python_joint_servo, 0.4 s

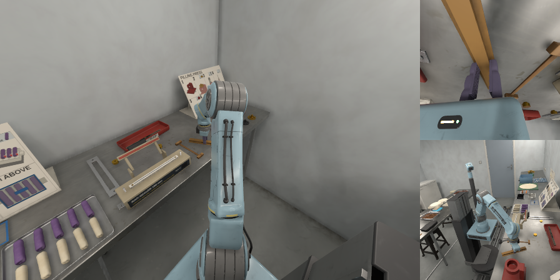R joints 51 34 16 94 -28 61 -77, 469 -347 17, 0 0 -100, -50 87 0, 18. Torso joints 400. Base. Camera -2 121 550, 53 -58 -62, -74 -68 0
arm.servo_j([0.893, 0.602, 0.281, 1.647, -0.492, 1.073, -1.348])
arm.gripper.move(0.018)
torso.move(0.400)
base.move(0.000, 0.000, 0.000)

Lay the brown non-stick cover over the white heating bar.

arm.servo_j([0.896, 0.532, 0.292, 1.585, -0.513, 1.229, -1.435])
arm.gripper.move(0.000)
